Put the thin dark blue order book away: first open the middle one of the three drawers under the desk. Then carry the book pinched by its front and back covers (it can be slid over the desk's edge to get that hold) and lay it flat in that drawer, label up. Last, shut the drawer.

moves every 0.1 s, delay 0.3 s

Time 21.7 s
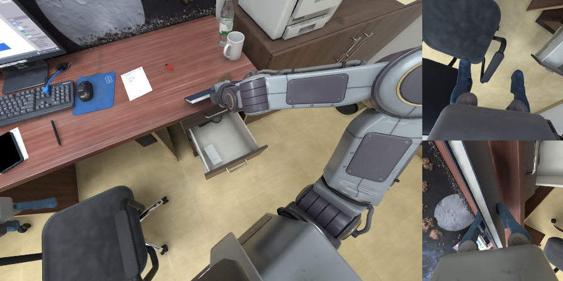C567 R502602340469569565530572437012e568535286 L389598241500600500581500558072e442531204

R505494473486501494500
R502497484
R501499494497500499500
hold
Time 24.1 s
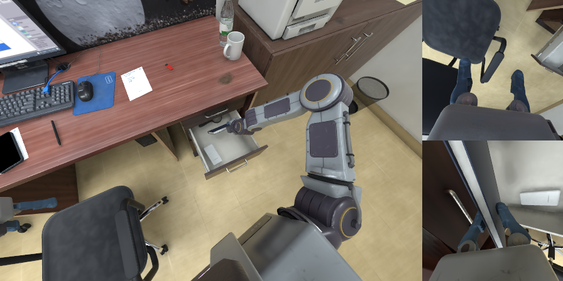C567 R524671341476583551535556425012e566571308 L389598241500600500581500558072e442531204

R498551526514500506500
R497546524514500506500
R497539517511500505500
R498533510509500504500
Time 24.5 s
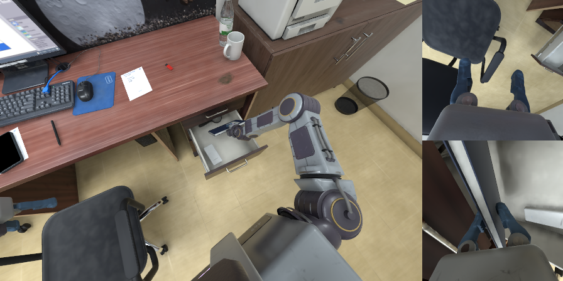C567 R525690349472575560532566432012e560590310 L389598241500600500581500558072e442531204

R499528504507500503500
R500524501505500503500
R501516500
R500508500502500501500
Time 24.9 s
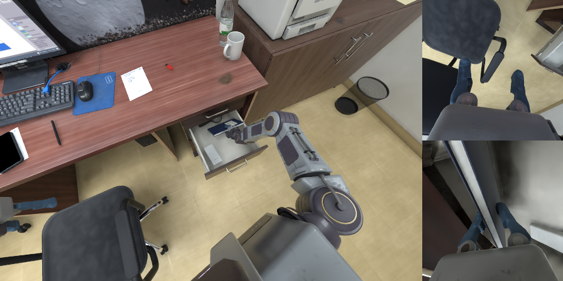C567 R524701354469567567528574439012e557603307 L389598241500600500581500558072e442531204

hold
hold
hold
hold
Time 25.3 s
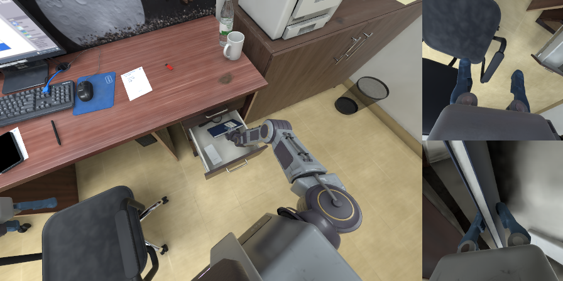C567 R524706354468564570527577442012e555611304 L389598241500600500581500558072e442531204

R500503499499500499540
R501505497
R502506495
R502506493499500500500
R505516489494500498500
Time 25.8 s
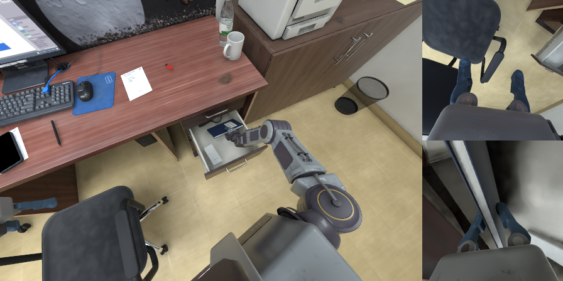C567 R524706354468564570527577442017e555611304 L389598241500600500581500558072e442531204

R506528486489500495500
R508535483484500492500
R508535482482500491500
R510524480485500493500
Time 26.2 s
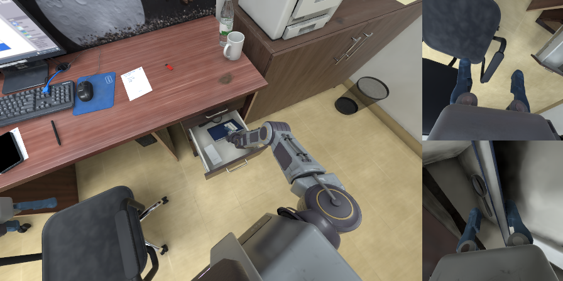C567 R525711351469568567528573438051e555614303 L389598241500600500581500558072e442531204

R511512478489500495500
R511496479
R509486481
R506485487
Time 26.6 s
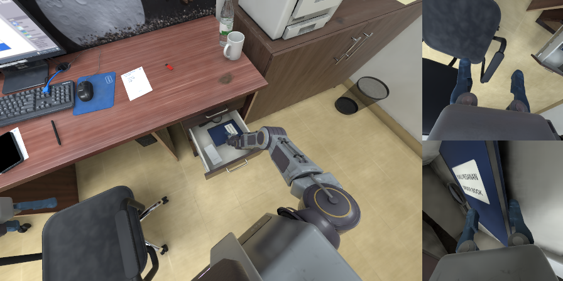C567 R528720344475580554534560427052e554617301 L389598241500600500581500558072e442531204

hold
hold
hold
hold
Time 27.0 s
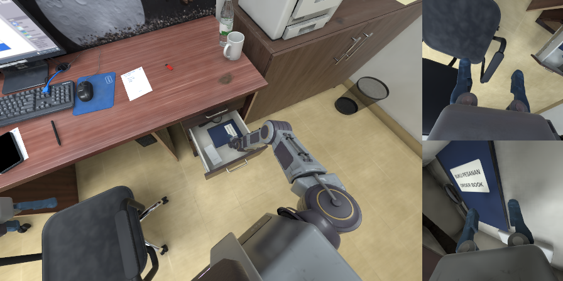C567 R530716340476582552535557426052e556612304 L389598241500600500581500558072e442531203

hold
R502484491500500500460
R503467481501500500460
R503452474501500501460
R500445471502500501500
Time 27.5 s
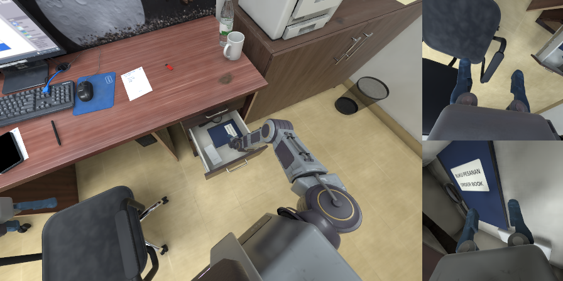C567 R531716339476582552535557426052e557610305 L389598241500600500581500558072e442531204

R498441469502500501460
R495440468502500501463
R494443466503500502500
R493448463504500502500
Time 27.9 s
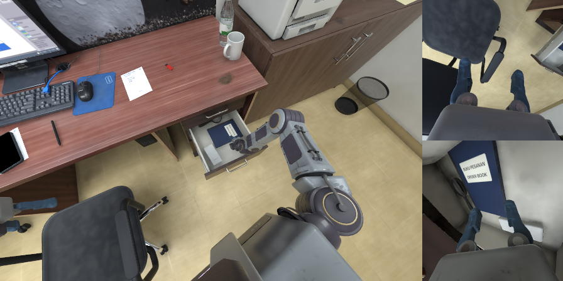C567 R531701331476581553534559427033e562595309 L389598241500600500581500558072e442531203

R491458456507500503500
R488469449509500504500
R490481443509500504500
R497491441508500504500
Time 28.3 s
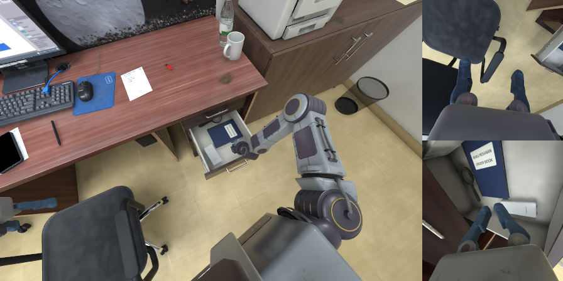C567 R530683320474579556533562429000e567583310 L389598241500600500581500558072e442531203

R507499443506500503500e413523486
R514507448505500502500e424534480
R516518458e451544479
R514530469503500501500
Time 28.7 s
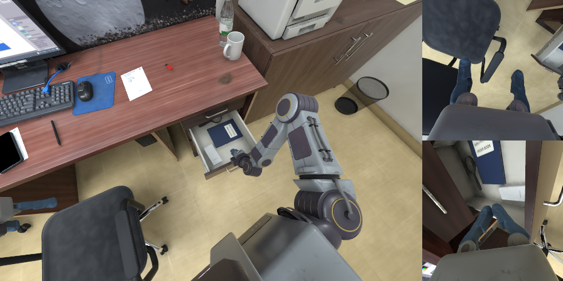C567 R527677303471572563531569435000e548587308 L389598241500600500581500558072e442531204

R509541482
R503545493502500501500
R496535507502500501500
R491520519502500501500
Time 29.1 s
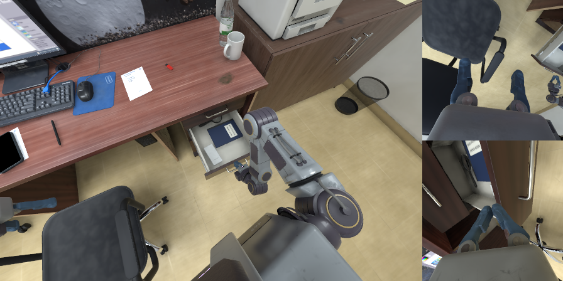C567 R532683290470569566530572438000e535601302 L389598241500600500581500558072e442531204

R486508531
R482502541
R476500553
R471498563501500501500
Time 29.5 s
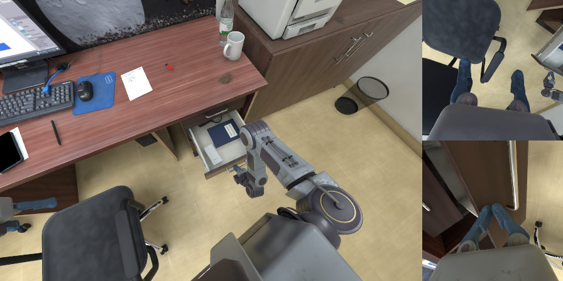C567 R530694292469567567529574439000e537607301 L389598241500600500581500558072e442531204

R469497568
R468497570
R468497570502500501500
R468497570
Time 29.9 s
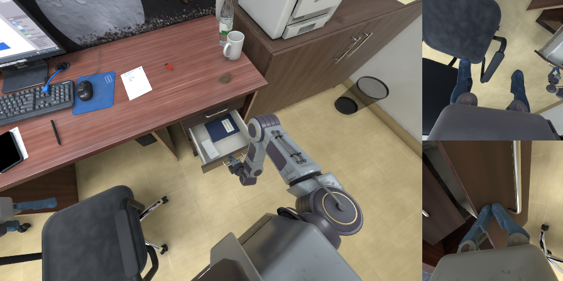C568 R523694308469567567529574440000e546601306 L389598241500600500581500558072e442531204

R468497570
R468497569
R468497569501500501500
R470497566
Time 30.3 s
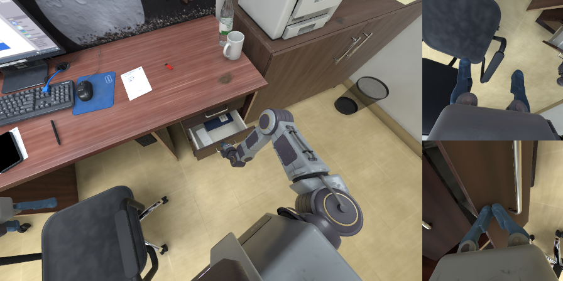C568 R513694329468566568528575441000e551599308 L389598241500600500581500558072e442531204

R476498552
R483498537501500500500
R488499524
R492500517
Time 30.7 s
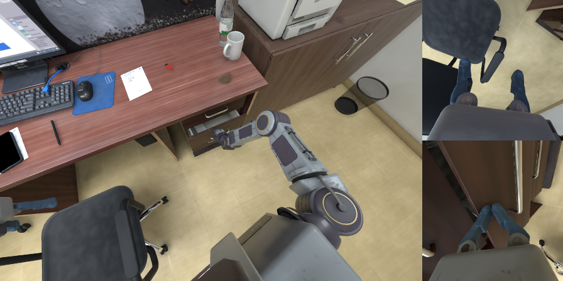C567 R504694348468565569528576441000e548602306 L389598241500600500581500558072e442531204

R494500512
hold
R498499504
hold
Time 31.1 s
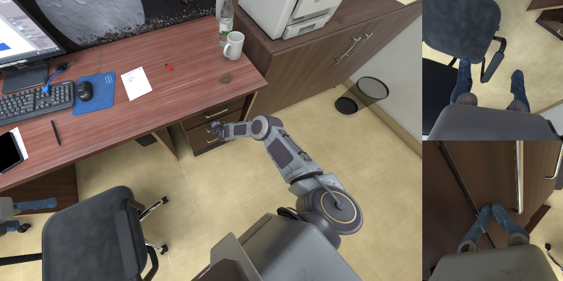C567 R500694358468565569528576442000e544605305 L389598241500600500581500558072e442531204

hold
hold
R503496494500500500540
R507492484500500500540
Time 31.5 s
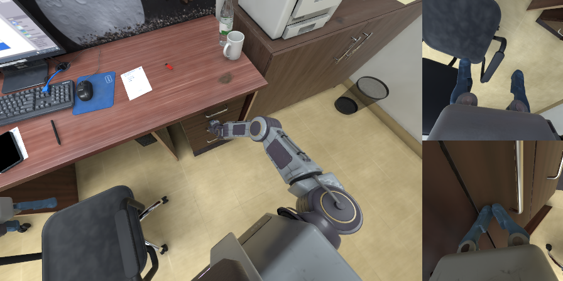C568 R499694360468565569528576442000e544606304 L389598241500600500581500558072e442531204

R514487470500500500540
R519483460499500500540e516468511
R522479453498500500540e520467511
R523476449498500499540
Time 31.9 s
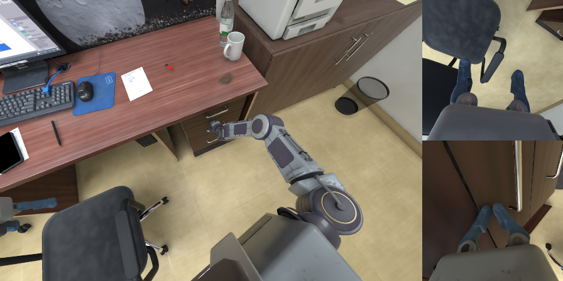C567 R501692356468564570528577442010e547602306 L389598241500600500581500558072e442531203

R524475447498500499540
R524476448498500499536
R518483461
R510490478
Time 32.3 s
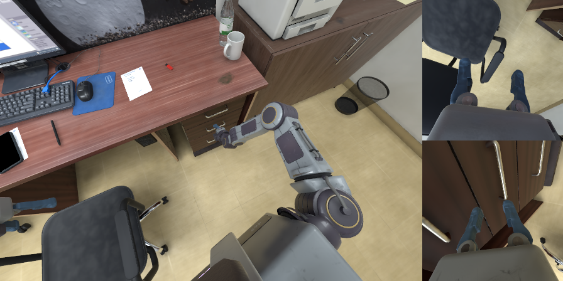C567 R508684341468566568528575441045e553591309 L389598241500600500581500558072e442531203

hold
hold
hold
hold
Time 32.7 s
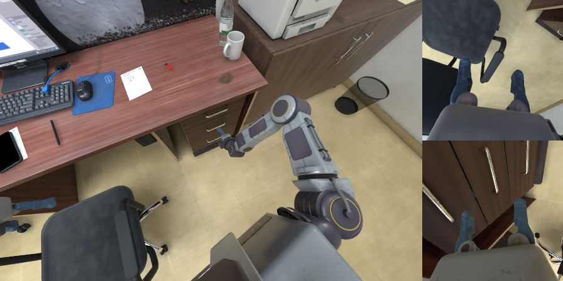C567 R512680331468567568528575440072e557587310 L389598241500600500581500558072e442531203

hold
hold
hold
hold
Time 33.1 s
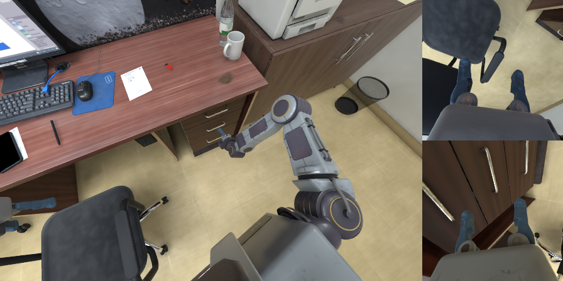C567 R512680331469567568528575440072e557587310 L389598241500600500581500558072e442531203

hold
hold
hold
hold
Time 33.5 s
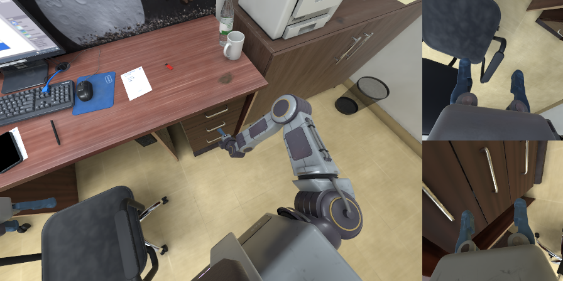C567 R513680331469567568528575440072e557587310 L389598241500600500581500558072e442531203

done
